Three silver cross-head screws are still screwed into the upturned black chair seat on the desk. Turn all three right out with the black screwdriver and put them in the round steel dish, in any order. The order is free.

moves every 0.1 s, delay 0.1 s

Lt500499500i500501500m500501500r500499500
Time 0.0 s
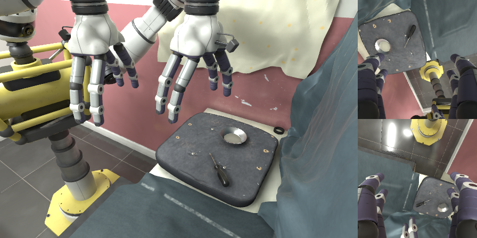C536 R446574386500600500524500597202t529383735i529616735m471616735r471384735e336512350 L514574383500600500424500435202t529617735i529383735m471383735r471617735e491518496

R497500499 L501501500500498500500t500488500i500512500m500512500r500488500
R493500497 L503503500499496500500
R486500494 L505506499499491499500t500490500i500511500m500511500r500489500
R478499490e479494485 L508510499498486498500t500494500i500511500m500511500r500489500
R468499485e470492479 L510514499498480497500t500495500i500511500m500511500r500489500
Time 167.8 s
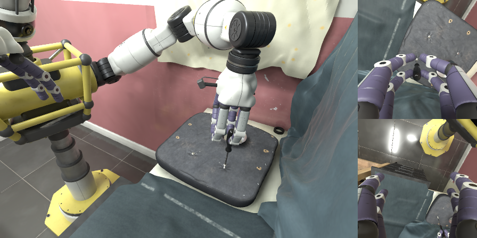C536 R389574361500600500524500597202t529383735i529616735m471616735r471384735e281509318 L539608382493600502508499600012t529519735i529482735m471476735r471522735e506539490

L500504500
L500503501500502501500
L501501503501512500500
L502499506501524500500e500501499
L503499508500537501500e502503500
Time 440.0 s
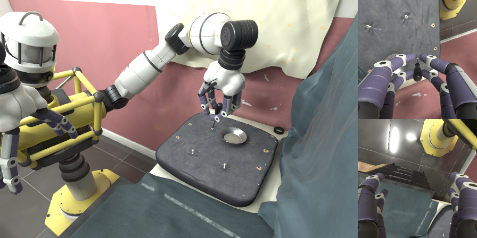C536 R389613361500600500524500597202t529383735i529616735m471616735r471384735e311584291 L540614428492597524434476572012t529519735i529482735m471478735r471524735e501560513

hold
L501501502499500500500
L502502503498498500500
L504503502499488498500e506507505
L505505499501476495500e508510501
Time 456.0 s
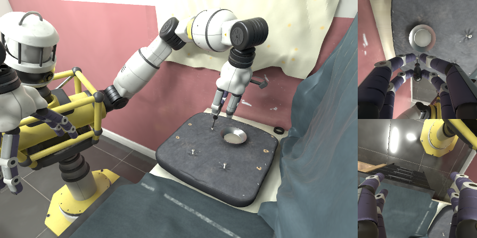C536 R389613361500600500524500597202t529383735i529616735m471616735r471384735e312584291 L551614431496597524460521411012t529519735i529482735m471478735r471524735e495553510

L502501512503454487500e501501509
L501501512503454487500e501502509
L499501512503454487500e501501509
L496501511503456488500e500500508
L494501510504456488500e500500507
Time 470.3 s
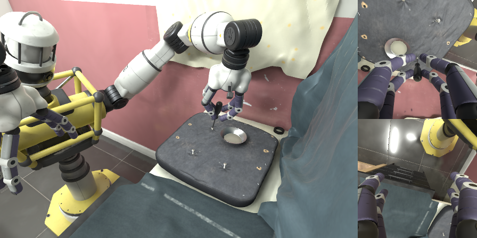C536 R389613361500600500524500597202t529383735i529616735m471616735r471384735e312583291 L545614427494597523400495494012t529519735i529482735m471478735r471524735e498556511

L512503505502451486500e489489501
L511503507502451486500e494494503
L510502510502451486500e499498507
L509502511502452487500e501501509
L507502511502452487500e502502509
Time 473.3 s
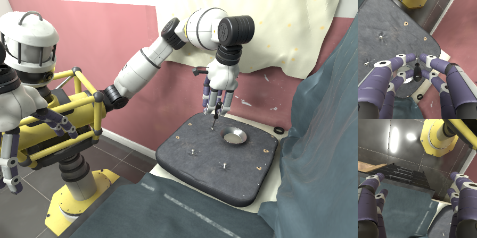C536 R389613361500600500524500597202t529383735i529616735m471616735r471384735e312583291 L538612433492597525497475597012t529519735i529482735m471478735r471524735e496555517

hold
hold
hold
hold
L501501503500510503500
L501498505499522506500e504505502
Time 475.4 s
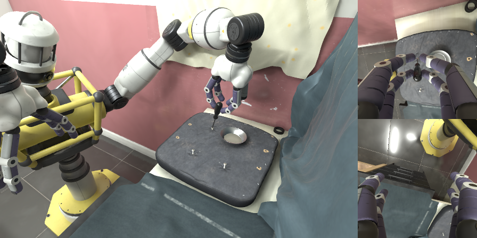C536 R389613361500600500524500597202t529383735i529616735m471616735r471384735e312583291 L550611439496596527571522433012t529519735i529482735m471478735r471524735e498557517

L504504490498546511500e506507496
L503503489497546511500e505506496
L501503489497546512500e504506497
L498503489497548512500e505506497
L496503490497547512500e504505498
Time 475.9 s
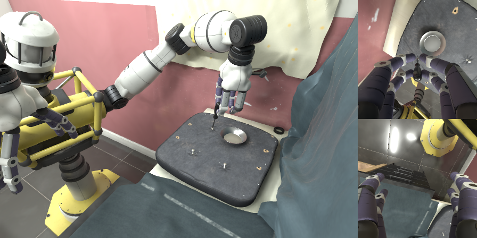C536 R390613361500600500524500597202t529383735i529616735m471616735r471384735e312584291 L552613433498597525488525404012t529519735i529482735m471478735r471524735e502561513

L494502491497547512500e504504498
L493502491497547512500e503503498
L491502493497547512500e501502499
L489501494497547512500e501501499
L489500497498546512500e499499501
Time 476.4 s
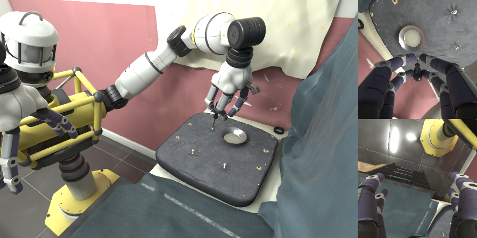C536 R390613361500600500524500597202t529383735i529616735m471616735r471384735e312584291 L548614427496597522409506459012t529519735i529482735m471478735r471524735e504563512

L488500499498548512500e499498501
L488499501497547513500e497497503
L490499502497546513500e496495503
L491498504498543511500e496495503
L492499505498536509500e497496503
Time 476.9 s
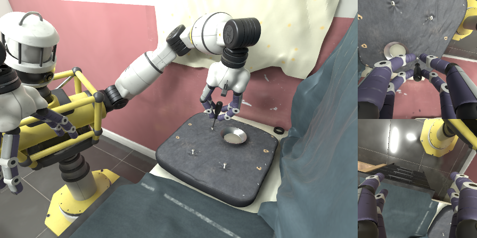C536 R390613361500600500524500597202t529383735i529616735m471616735r471384735e312584291 L542614427493597522413483546012t529519735i529482735m471478735r471524735e502561514

L495501504499524507500e498498503
L500503501500501501500
L504505498502479495500e503503498
L509506496503461490500e500500496
L513506496503450487500e493493495
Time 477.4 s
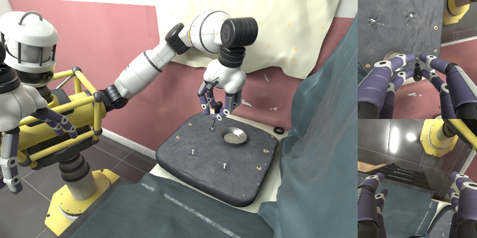C536 R389613361500600500524500597202t529383735i529616735m471616735r471384735e311583291 L541614428493597523417482553012t529519735i529482735m471478735r471524735e501560514

L513505498502447486500e489488496
L514505500502447486500e489488498
L513504503502447486500e488487499
R500500500 L513503505502450486500e488488500
L511503507502451486500e493493504
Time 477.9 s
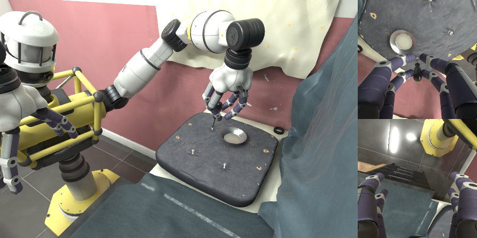C536 R389613361500600500524500597202t529383735i529616735m471616735r471384735e312584291 L547614427495597523408505460012t529519735i529482735m471478735r471524735e495553509

L510502509502451486500e499499507
L508502511502453487500e501502509
L507501512502453487500e501502510
L505501512502454487500e501501510
L502501512503454487500e501501510
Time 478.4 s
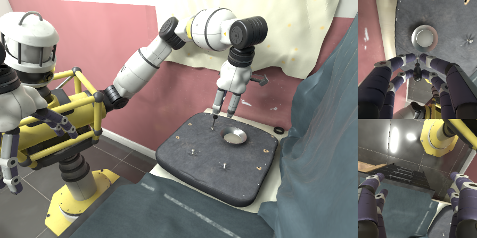C536 R389613361500600500524500597202t529383735i529616735m471616735r471384735e312584291 L551613432497597524469522408012t529519735i529482735m471478735r471524735e495553511

L500501512503454487500e501501509
L498501511503454487500e501501509
L496501511503454488500e500500508
L495501510503455488500e500500507
L493502509504454488500e500500506
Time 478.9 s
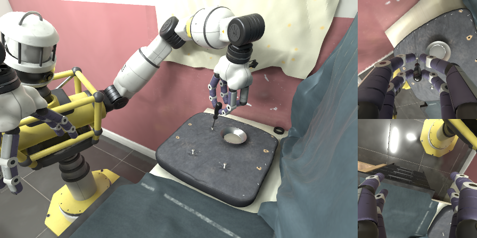C536 R389613361500600500524500597202t529383735i529616735m471616735r471384735e312584291 L551612437497596526554523419012t529519735i529482735m471478735r471524735e495553515

L491502507504455488500e500500506
L491502505503456489500e500500505
L491503504503456489500e499500503
L490503502503455489500e499500502
L489503500504455489500e500500501
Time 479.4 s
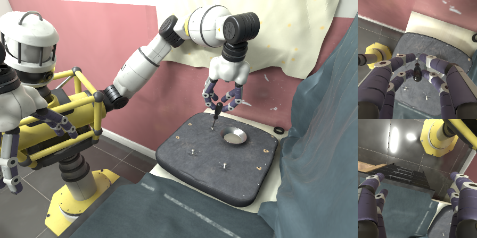C536 R389613361500600500524500597202t529383735i529616735m471616735r471384735e312584291 L545611440495596528600505498012t529519735i529482735m471478735r471524735e493552519

L490504499503456490500e500499500
L491505496503456490500e500500498
L492505495503455489500e501501497
L493505493503455490500e501501496
L494506493503454490500m500548475e501500495
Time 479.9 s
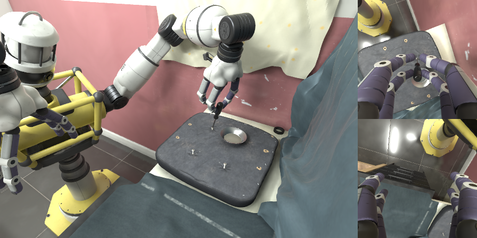C536 R389613361500600500524500597202t529383735i529616735m471616735r471384735e312584291 L540611438493596527568485572012t529519735i529482735m471478735r471524735e492551519

L496506491503455490500e501500495
L498506491503461491500e507507497
L499506493502467493500e515515500
L501505496501477495500e515516502
L501504499500490499500
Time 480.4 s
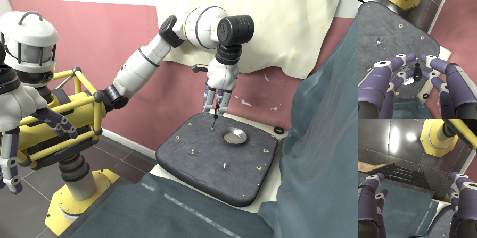C536 R389613361500600500524500597202t529383735i529616735m471616735r471384735e311584291 L538612434492596525505475597012t529519735i529482735m471478735r471524735e495553517

hold
L501504501
hold
hold
hold
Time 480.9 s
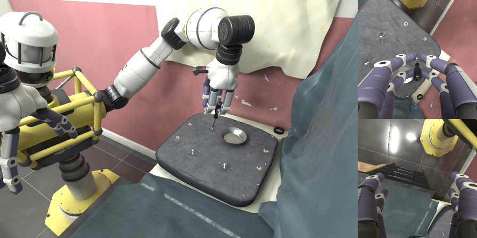C536 R389613361500600500524500597202t529383735i529616735m471616735r471384735e312584291 L538612433492597525497475597012t529519735i529482735m471478735r471524735e496555518

hold
L501501503500510503500
L501499505499523506500e504504502
L503498508498533509500e500500502
L503497509498539511500e497496502
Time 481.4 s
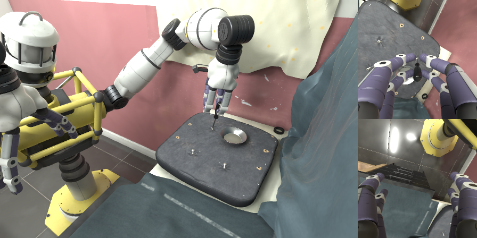C536 R390613361500600500524500597202t529383735i529616735m471616735r471384735e312584291 L538611435492596526521477595012t529519735i529482735m471478735r471524735e497556518

L505498509498541511500e496495501
L507498508498541510500e496495500
L507499507498542510500e496496500
L509499505498543510500m500548474e497497499
L509499504498544510500e499499498
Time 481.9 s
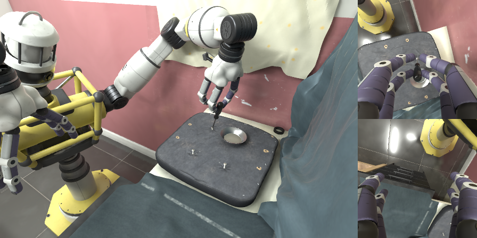C536 R389613361500600500524500597202t529383735i529616735m471616735r471384735e311584291 L541610439492596527581490558012t529519735i529482735m471478735r471524735e496554519

L510500503498543510500e500500498
L511501501498543510500e502501497
L511501499498544510500e503502497
L510501497498544510500e504503496
L510502495498545511500e504504496
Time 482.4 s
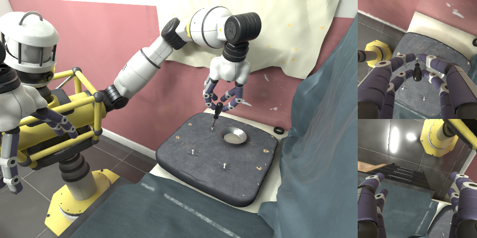C536 R389613361500600500524500597202t529383735i529616735m471616735r471384735e312583291 L547610440495596528597511479012t529519735i529482735m471478735r471524735e497555518

L509503494498545511500e505505496
L508503492497545511500e506506496
L506502491497546511500e506507496
L504503490497546511500e506507496
L503503489497547511500e506507496
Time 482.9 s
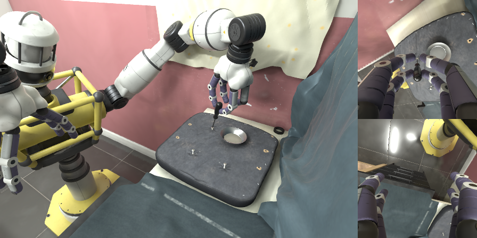C536 R390613361500600500524500597202t529383735i529616735m471616735r471384735e312584291 L551612436498596526534526409012t529519735i529482735m471478735r471524735e501559515

L501503489497546511500e506506496
L498503489498546512500e504505496
L496503489497548512500e504504496
L494503490497548512500e503504498
L493502492497547512500e503504498
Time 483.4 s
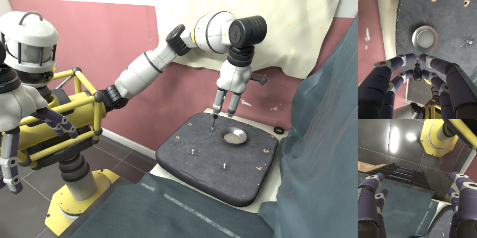C536 R389613361500600500524500597202t529383735i529616735m471616735r471384735e312583291 L551613430498597524453520414012t529519735i529482735m471478735r471524735e503562513

L491501493498547512500e502502499
L490501495498547512500e501500500
L488500497497547513500e499499501
L488500499497546513500e498498502
L489500501498547512500e497497503
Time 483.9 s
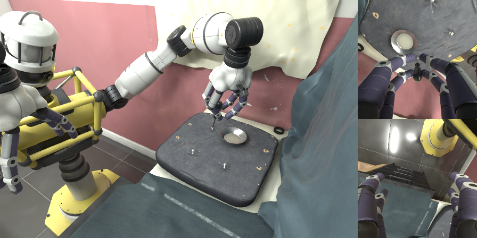C536 R389613361500600500524500597202t529383735i529616735m471616735r471384735e312584291 L545614427495598522400496494012t529519735i529482735m471478735r471524735e503562513

L489499503498546512500e497496503
L490498504498543512500e496496504
L493499504498536510500e496496503
L495500504499525507500e497497503
L500503501500501500500e500500501
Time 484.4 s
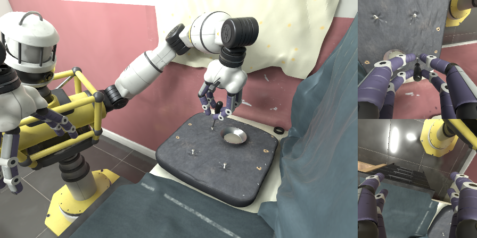C536 R389613361500600500524500597202t529383735i529616735m471616735r471384735e312584291 L540613428493597522425480563012t529519735i529482735m471478735r471524735e502561515

L504505498501479495500e503503499
L509506496502461491500e500499496
L512506496503450488500e493492494
L513506498503447486500e490489495
L513505500502448486500e489488498
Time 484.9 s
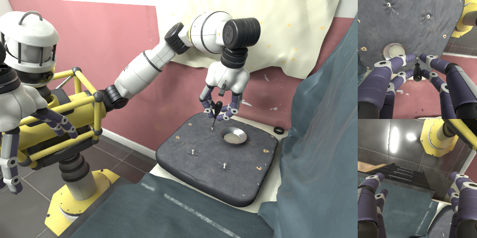C536 R389613361500600500524500597202t529383735i529616735m471616735r471384735e312584291 L543614427494597523404488525012t529519735i529482735m471478735r471524735e500559512

L513504503501449486500e488487500
L512503506502451486500e489488501
L511503507502452487500e494494503
L510502509502451486500e498498506
L509502511502452486500e501501509
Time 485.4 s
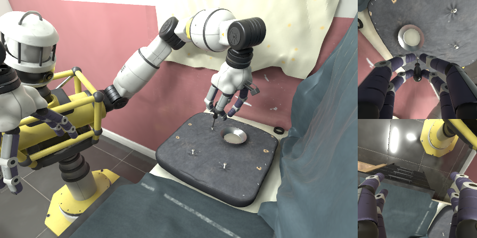C536 R389613361500600500524500597202t529383735i529616735m471616735r471384735e312583291 L549614428496597524423512437012t529519735i529482735m471478735r471524735e495553509

L506502511502452486500e502502510
L504501512502454487500e502502510
L502501512502454487500e501501510
L501501512503454487500e500501509
L498501512503455488500e501501508
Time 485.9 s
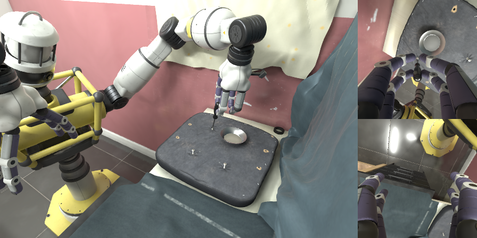C536 R389613361500600500524500597202t529383735i529616735m471616735r471384735e312584291 L551612435498597525513525404012t529519735i529482735m471478735r471524735e495553514

L496501511503454488500e500501509
L494501510503454488500e500500508
L493502508503455488500e500500507
L492502507503455488500e499499506
L491502505503456489500e500500504
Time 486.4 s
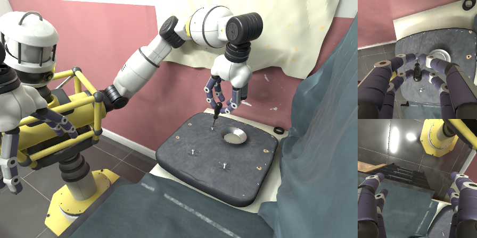C536 R389613361500600500524500597202t529383735i529616735m471616735r471384735e312584291 L548611439497596527585517450012t529519735i529482735m471478735r471524735e494552518

L490503503503455489500e500500503
L490503502504455489500e500500502
L490503500504456490500e500500500
L490504498503456490500e500500500
L491505497503456489500e499500500
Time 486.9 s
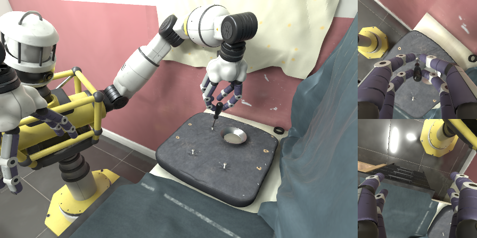C536 R389613361500600500524500597202t529383735i529616735m471616735r471384735e311583291 L543610440495596528597499522012t529519735i529482735m471478735r471524735e493552519

L492505496503456489500e500500498
L493505494503455490500e501501497
L494506492503455490500e501501495
L496506491503456490500e501501495
L497506491502459491500e506506497
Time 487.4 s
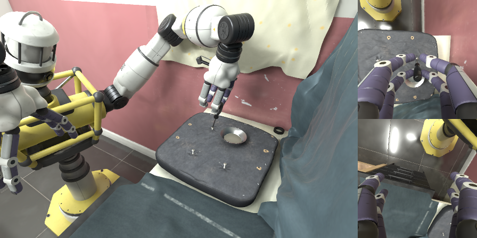C536 R389613361500600500524500597202t529383735i529616735m471616735r471384735e312584291 L538611436493596526540479589012t529519735i529482735m471478735r471524735e492551518

L499506493502466492500e515514500
L500505496501477495500e516515501
Le509509501
L501504501500497501500
hold
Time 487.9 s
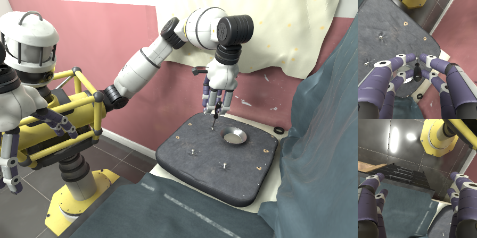C536 R389613361500600500524500597202t529383735i529616735m471616735r471384735e312584291 L537612433492597525497475597012t529519735i529482735m471478735r471524735e496554518

hold
hold
hold
hold
L501501503500511503500
L501499505499523507500e505505502
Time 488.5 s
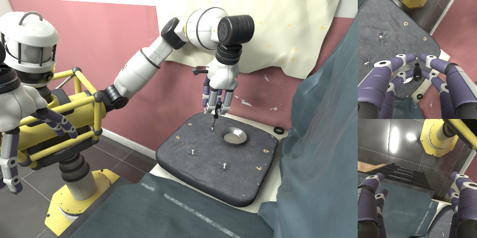C536 R389613361500600500524500597202t529383735i529616735m471616735r471384735e312584291 L538612433492597525497475597012t529519735i529482735m471478735r471524735e496555518

L503498507498532509500e500500502
L503498509498539510500e496496502
L504498509499541510500e495495501
L506498508499541510500e496495500
L508498507498541511500e497496500
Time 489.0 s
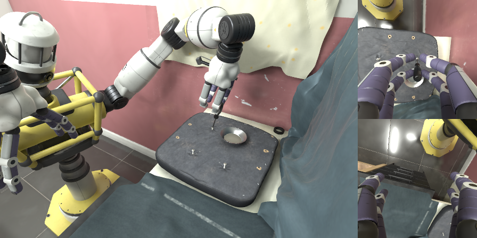C536 R389613361500600500524500597202t529383735i529616735m471616735r471384735e312584291 L539610438492596527565484575012t529519735i529482735m471478735r471524735e496554519

L509499506498542511500e498498499
L509500504498543510500e499499499
L510500502498543510500e500500498
L511500501498544510500e502501497
L511501499498544510500e502502497
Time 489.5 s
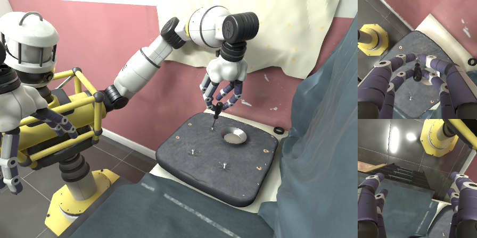C536 R389613361500600500524500597202t529383735i529616735m471616735r471384735e311583291 L545610441494596528600505503012t529519735i529482735m471478735r471524735e496555519

L510502497498543510500e503503497
L509501495498545510500e504504496
L509502493498545511500e505505496
L508503492498545511500e506506495
L507503491497546511500e506506496
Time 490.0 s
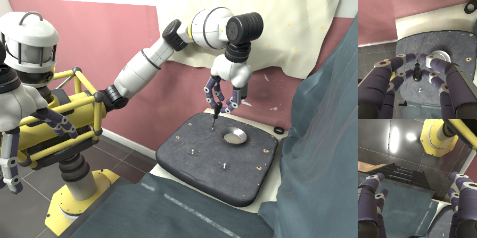C536 R389613361500600500524500597202t529383735i529616735m471616735r471384735e311583291 L550611438497596528566523428012t529519735i529482735m471478735r471524735e499557516

L504504490497547512500e506507497
L503503489497547512500e506507496
L500503489497548512500e506507496
L498503489497547511500e505506497
L496503489497547511500e504504497
